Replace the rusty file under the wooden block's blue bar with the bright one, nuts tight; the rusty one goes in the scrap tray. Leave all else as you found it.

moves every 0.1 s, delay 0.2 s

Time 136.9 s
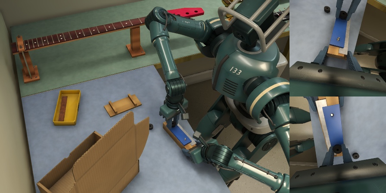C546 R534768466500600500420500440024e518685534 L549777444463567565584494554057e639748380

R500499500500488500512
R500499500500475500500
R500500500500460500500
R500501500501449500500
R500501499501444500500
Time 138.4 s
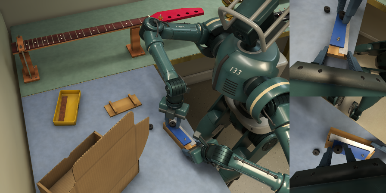C546 R534768466500600500595500468036e511699537 L549777444463567565584494554057e639748380

R500500500500443500500
R500500500500443500500e499505500
R500500499500444500500
R500501499500454500500
R500501500500469500482
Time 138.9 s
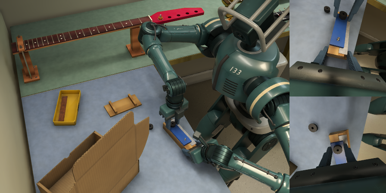C546 R534768466500600500576500565036e510704537 L549777444463567565584494554057e639748380

R500500500500492500500
R500500500500515500500
R500500500500535500500
R500500500500547500500
R500500500500553500492
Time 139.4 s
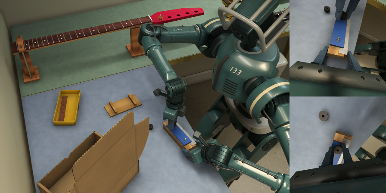C546 R534768466500600500548500588025e510705537 L549777444463567565584494554057e639748380

R500500500500553500500e503490499
R500500500500553500500
R500499499500551500500
R499499499500542500500
R499499499500535500500
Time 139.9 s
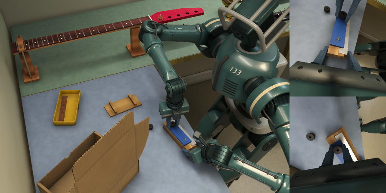C546 R534768466500600500599500516025e511701537 L549777444463567565584494554057e638749380

R499500499500533500500
R499500500500536500500
R499500500500537500500e503490499
R499499500500537500500
R499500500501536500504
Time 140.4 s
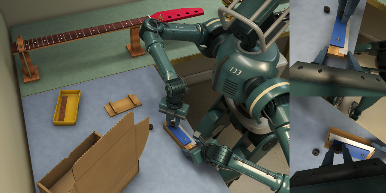C546 R534768466500600500587500451025e511699537 L549777444464567565584494553057e638749380

R499500500500535500500
R499500500500523500500
R500500500500510500500
hold
hold
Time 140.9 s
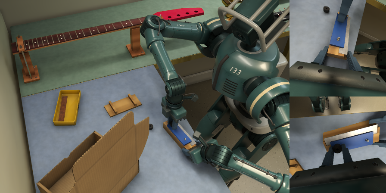C546 R533768466500600500548500412025e513695536 L549777444464567565585494553057e638749380

R500500499500502500500
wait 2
R500500500500512500500
R500500500500523500500
R501499500500528500500
R501499499500526500500
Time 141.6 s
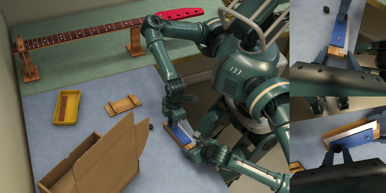C546 R533768466500600500538500407025e513695536 L549777444464567565585494553057e638749380

R500499499500517500500
R500500499
hold
hold
R500500499500515500500
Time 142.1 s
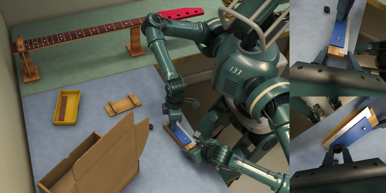C546 R533768466500600500509500400024e514693536 L549777444463567565584494554057e639748380

R500500499500527500500
R500499499500521500500
hold
hold
R500500499
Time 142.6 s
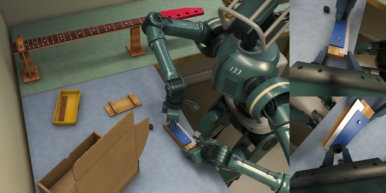C546 R534768466500600500485500401024e514691536 L550777444464567565585494553057e638748380

R500500499500502500513
hold
hold
R499500500500501500500
R499499500
R499494500
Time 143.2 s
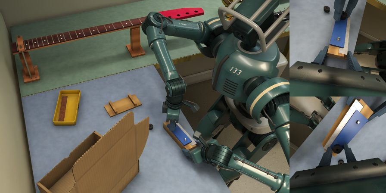C546 R534768466500600500483500401037e515691535 L550777444464567565584494553057e638748380

R497489501500499500506
R484488504500493500500
R469490507500486500500
R458494510500483500500
R455498511500481500500
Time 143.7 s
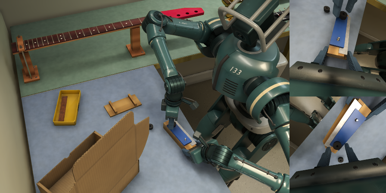C546 R533765466500600500484500401043e514690538 L550777444464567565584494553057e638748380

R463501510500481500500
R475501507500480500500
R488500503500478500500
R495500500500474500500
R499501500500464500500
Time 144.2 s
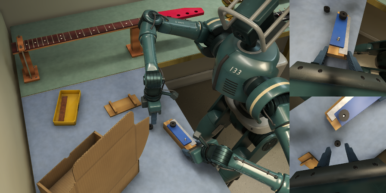C546 R512763471500600500520500402043e510695546 L550777444464567565584494554057e639748380

R500500500500454500500e499504500
R500500500500448500500
R501500499500447500500
R500501500500448500500
R500501500499448500500
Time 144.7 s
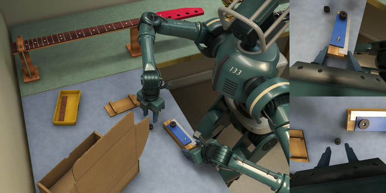C546 R511763472500600500578500438043e509698546 L550777444464567565584494554057e638748380

R500500500500448500500
R500500500500448500500
R500500499500448500500
R500501500500448500500e499504501
R499500500500448500500
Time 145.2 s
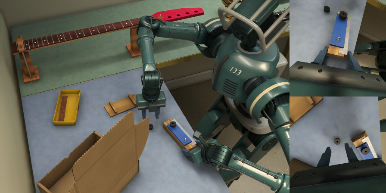C546 R511763472500600500596500527043e508703547 L550777444464567565584494554057e638748380

R500500500500448500500
R500500500500448499500
R500500500500448499500
R499500500500448500500
R500501500500448500500
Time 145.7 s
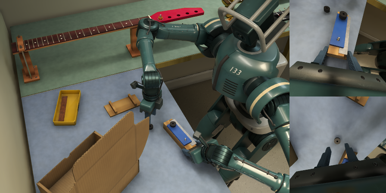C546 R511763472500600500534500594043e507706547 L550777444464567565584494554057e638748380

R500501500500448500500e500502500
R499500500500448500500
R499500499500448500500
R500500499500449500500
R500500500500458500500
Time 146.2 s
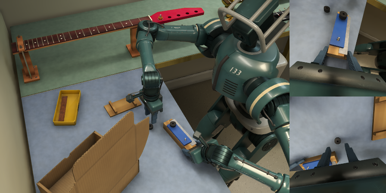C546 R511763472500600500444500583043e507708547 L550777444464567565584494554057e638749380

R500500500500469500500
R500500500500484500500
R500500500500494500500
hold
hold
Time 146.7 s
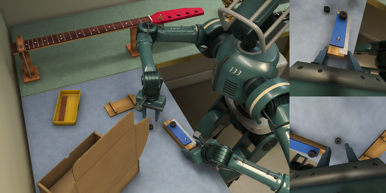C546 R511763472500600500405500532043e507710547 L550777444463567565584494554057e638749380

R499509499500500500494
R499519499
R499529499
R499533500
R499528500
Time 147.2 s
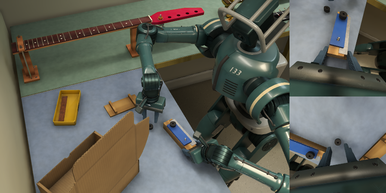C546 R511766471500600500405500531037e507712547 L550777444464567565584494554057e638749380

R500520500
R500510500
hold
hold
R500500500500500500484
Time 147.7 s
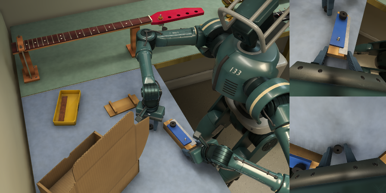C546 R510779471500600500405500531037e506718547 L550777444463567565584494554057e638749380

hold
hold
hold
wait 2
R500493500
R500485500
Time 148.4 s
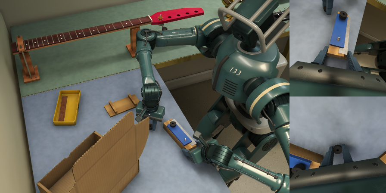C546 R510779471500600500405500531025e506718547 L550777444463567565584494554057e638749380

R499473499500497500500
R502466498500493499500e502479498
R513468490500491499500e503482491
R526477482500490500500e505488481
R536489475500490500500e507494472
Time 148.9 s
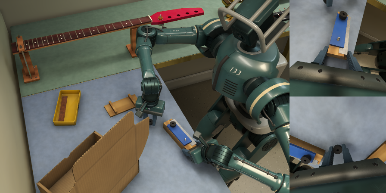C546 R511769471500600500404500527025e506713547 L550777444463567565584494554057e638749380

R541496472500490500500e510495466
R543499471500491500500
R542500471500491500500
R540500472500491500500
R536501475500490500500
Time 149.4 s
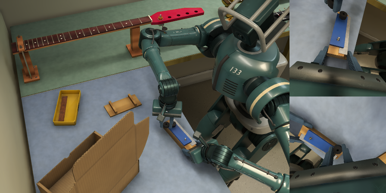C546 R529762459500600500400500509025e511709532 L550777444463567565584494554057e638748380

R527503482499490500500
R516505489499491499500
R507504495500494499500
R502502498500498500500
hold
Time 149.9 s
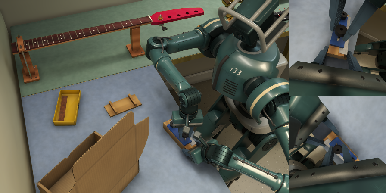C546 R545763448500600500400500492025e517709518 L550777444463567565584494554057e638748380

hold
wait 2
R499502501
R498504502
R499506502
R500506501
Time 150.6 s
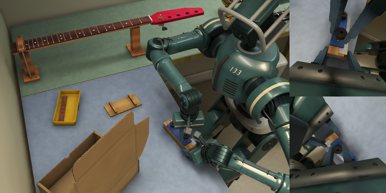C546 R546764448500600500400500490025e517710518 L550777444463567565584494554057e638748380

R500506500
R500505499500502500500
R499504500500511500500
R500502500500523500500
R499500500500537500500
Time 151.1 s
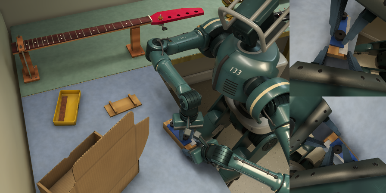C546 R545767448500600500400500491025e517711518 L550777444463567565584494554057e638748380

R499500500500549500500
R499500500500554500500
R499500500500555500500
R499500500500555500500
R499500500500555500500e502491499
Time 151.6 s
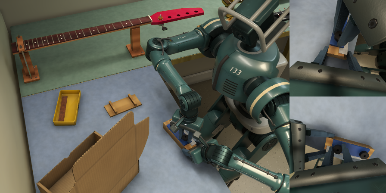C546 R545767448500600500418500557025e517710518 L549777444463567565584494554057e638749380

R499499500500556500500
R499499500500556500500
R499499500500555500500
R499499500500555500500
R499499500500555500500
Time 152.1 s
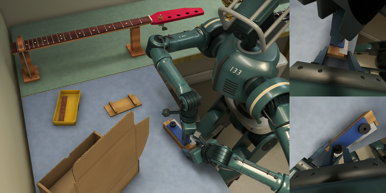C546 R545767448500600500503500600025e518706518 L549777444463567565584494554057e638748380

R499499500500555500500
R499499500500556500500
R499499500500556500500e504487500
R499499500500555499500
R499499500500555500500
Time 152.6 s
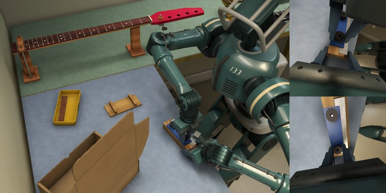C546 R545767448500600500586500552025e519703518 L549777444463567565584494554057e638748380

R499499500500555500500
R499499500500555500500
R499499500500555500500
R499499500500556500500
R499499500500555500500
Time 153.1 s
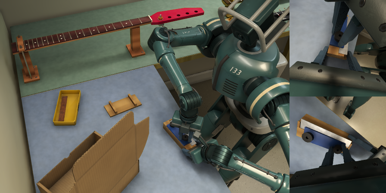C546 R545767448500600500590500456025e521697518 L549777444463567565584494554057e638748380

R499499500500555500500
R499499500500555499500e508485499
R499499500500555499500
R499499500500555500500
R499498500500553500500
